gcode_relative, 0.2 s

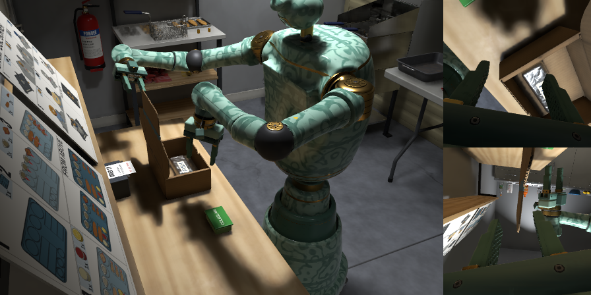R 563 -278 275, 4 97 -26, -95 -5 -32, 40. L 450 35 154, 11 -5 -99, 70 -70 11, 68. Base. Camera 827 1051 867, -34 -78 -53, -91 41 0

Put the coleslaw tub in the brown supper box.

T2 G91 G1 X-6.1 Y43.3 Z-8.5 A3.8 B-2.7 C-13.9 S68.2
